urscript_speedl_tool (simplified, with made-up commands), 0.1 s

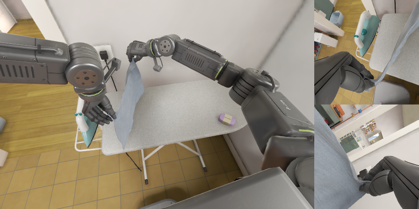R -110 390 546, -36 84 40, -90 -43 10, 0, tips 11 32 105, 16 41 105, 3 40 106, -11 40 103, -23 40 92. L -143 388 255, 44 88 -19, 81 -48 -35, 0, tips 13 -31 105, 18 -43 106, 3 -37 105, -10 -38 102, -24 -40 92. Camera 1533, 0 79 61, 100 0 0

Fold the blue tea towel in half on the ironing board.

right: speedl(in_tool([0.028, 0.112, 0.058, -0.18, 0.09, -0.53]), a=5)
right: rq_move(255)
right: set_thumb([0.000, 0.000, 0.000])
right: set_index([0.000, 0.000, 0.000])
right: set_middle([0.000, 0.000, 0.000])
right: set_ring([0.000, 0.000, 0.000])
right: set_little([0.000, 0.000, 0.000])
left: speedl(in_tool([-0.005, 0.040, 0.028, 0.04, 0.20, -0.37]), a=5)
left: rq_move(255)
left: set_thumb([0.000, 0.000, 0.000])
left: set_index([0.000, 0.000, 0.000])
left: set_middle([0.000, 0.000, 0.000])
left: set_ring([0.000, 0.000, 0.000])
left: set_little([0.000, 0.000, 0.000])
